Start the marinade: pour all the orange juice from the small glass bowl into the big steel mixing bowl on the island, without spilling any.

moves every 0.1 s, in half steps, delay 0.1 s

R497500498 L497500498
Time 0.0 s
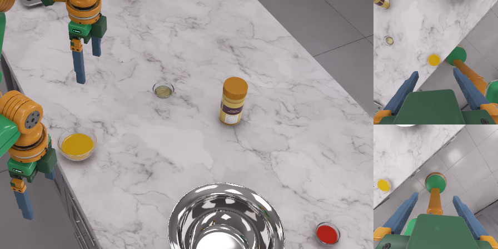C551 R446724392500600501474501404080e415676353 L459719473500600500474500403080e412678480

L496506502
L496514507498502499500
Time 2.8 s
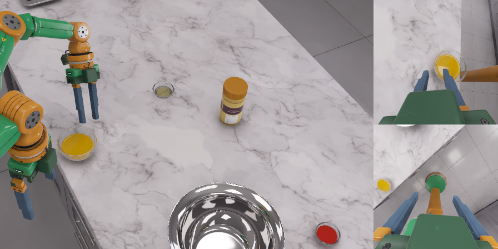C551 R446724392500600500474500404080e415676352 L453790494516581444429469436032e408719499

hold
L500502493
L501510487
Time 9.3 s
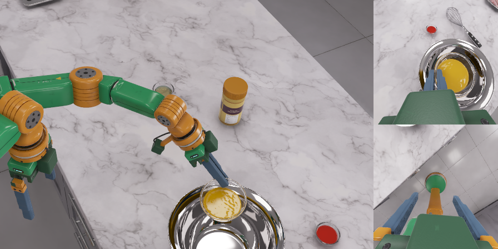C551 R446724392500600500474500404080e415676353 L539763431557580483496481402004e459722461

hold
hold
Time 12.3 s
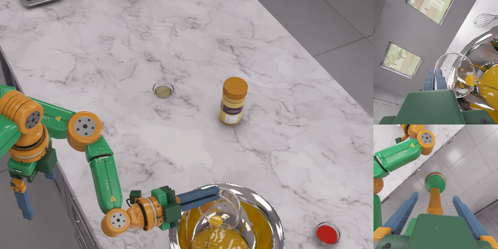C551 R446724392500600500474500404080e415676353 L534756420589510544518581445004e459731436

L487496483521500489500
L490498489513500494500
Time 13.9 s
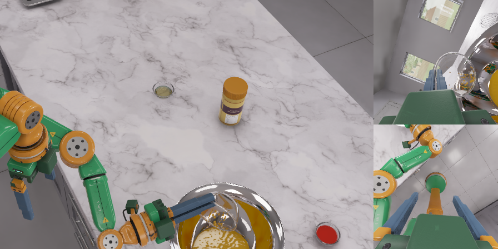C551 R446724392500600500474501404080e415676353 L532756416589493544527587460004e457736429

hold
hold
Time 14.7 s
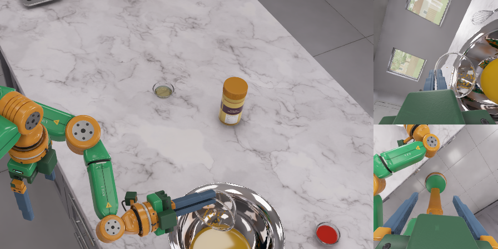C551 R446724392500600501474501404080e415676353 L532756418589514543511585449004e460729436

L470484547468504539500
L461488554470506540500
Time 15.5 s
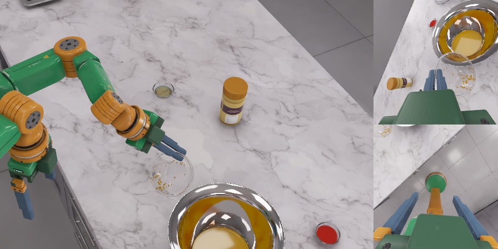C551 R446724392500600501474501404080e415676353 L512753443563577506458541419004e447717481

L417516571472516530500
L415518567471516527500
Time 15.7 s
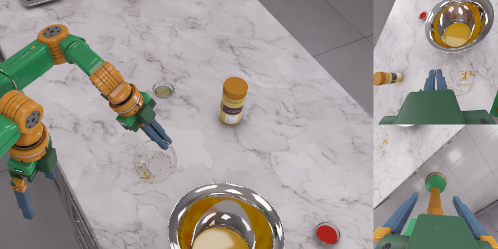C551 R446724393500600501474501404080e415676353 L503755451553584492448525418004e436718490

L415516567472514525500
L414516569476514523500
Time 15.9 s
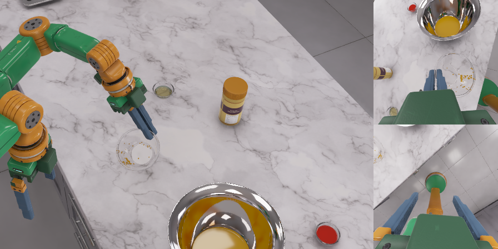C551 R446724392500600501474501404080e415676353 L494756459544587479441510420004e425718496

L413522566477514518500e429508515
L414530562477512518500e441510508
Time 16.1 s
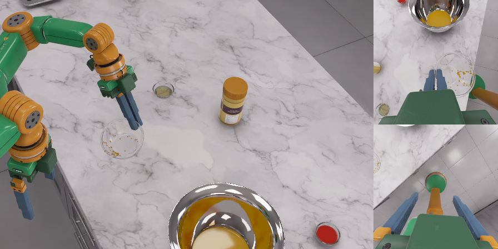C551 R446724392500600501474501404080e415676352 L484758466535588468436497423004e416718498

L416546558477514518500e458510502
Re501502506 L421558554478514517500e477510499
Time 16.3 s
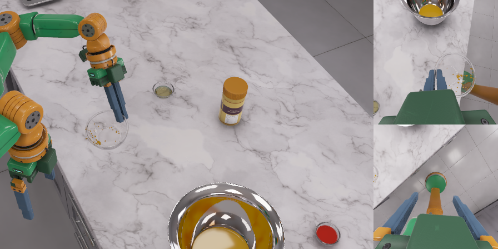C551 R446724392500600501474501404080e415676353 L475761473528586457433486427004e408719499

L430570551484510514500
L439578544492506509500
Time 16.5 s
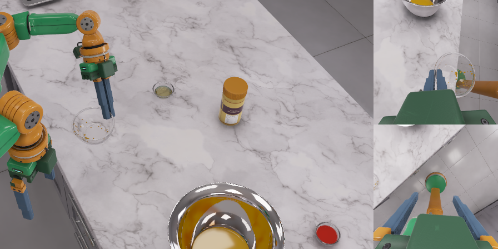C551 R446724392500600501474501404080e415677353 L467767479521583448430475433004e405721499

L451582533498504506500
L463580524
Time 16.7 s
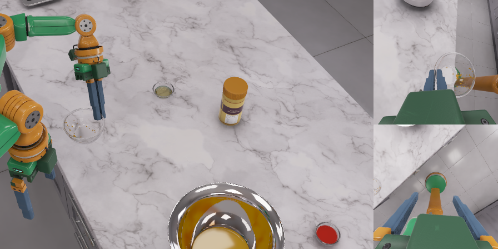C551 R446724392500600501474501404080e415676353 L461776484517580443429470436004e403722499

L476572516
L485562509
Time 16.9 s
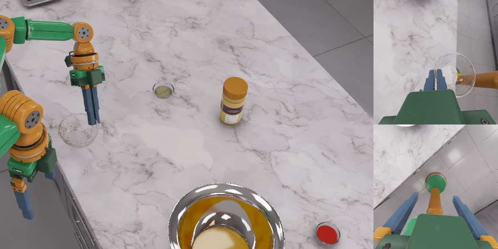C551 R446724392500600500474501404080e415676353 L457785486516580443429469437004e403723499

L490550505
L493538503
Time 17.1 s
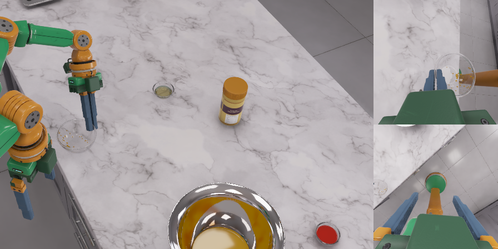C551 R446724392500600501474501404080e415676353 L456793487516581443429469437004e405724499

L496524502
L496512500
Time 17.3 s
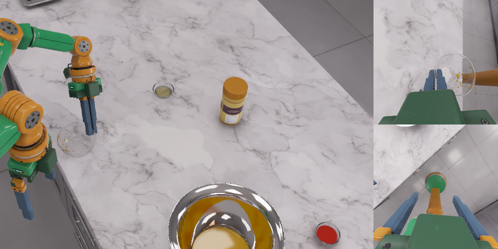C551 R446724392500600500474501404080e415676353 L455797488516581443429469437004e407725499

L497504498
hold
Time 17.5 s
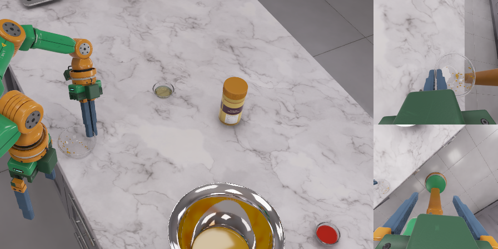C551 R446724392500600500474500404080e415676353 L455799488516581444429470436004e407725499

hold
L497498498500500500532
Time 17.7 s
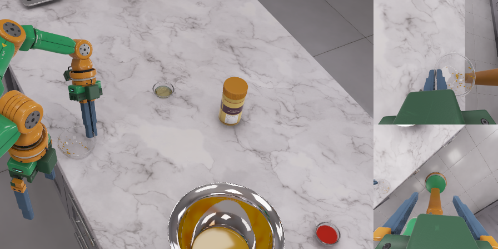C551 R446724392500600500474500404080e415676353 L455799488516581444429470436004e408726499

hold
hold
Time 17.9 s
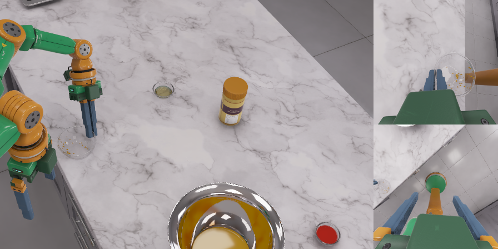C551 R446724392500600500474500404080e415676353 L455799488516581444429470436008e408725499

hold
L497496498
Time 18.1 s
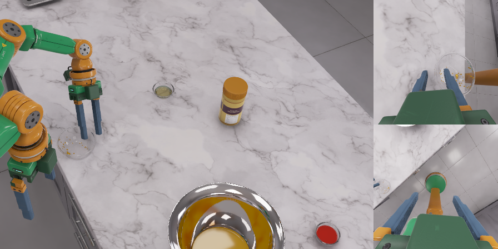C551 R446724392500600500474501404080e415676353 L455799488516581444429470436036e408725499

L496488502
L494476510
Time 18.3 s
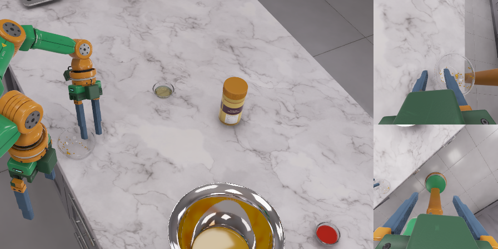C551 R446724392500600500474500404080e415676353 L455799488516581444429470436036e407725499

L492454516
L493432519
